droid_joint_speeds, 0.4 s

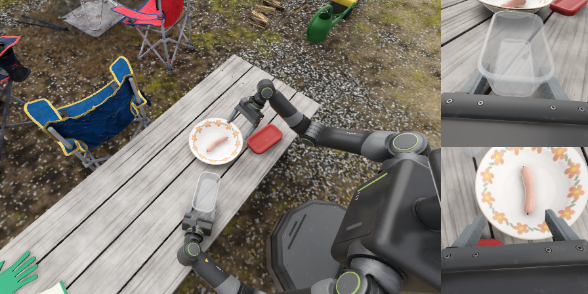R joints 46 14 81 51 -104 131, 639 -133 574, 17 57 -80, 96 -28 1, 96. L joints 20 26 85 -93 74 -67, 579 199 491, 34 -86 -38, -93 -37 0, 78. Torso joints 308. Camera 408 404 1455, 24 -42 -88, -83 -56 4

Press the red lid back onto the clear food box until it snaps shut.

[-0.44, 0.50, 0.60, 0.57, 0.01, 0.20, 0.00, 0.00, 0.00, 0.00, 0.00, 0.00, 0.00, 0.37, 0.000]
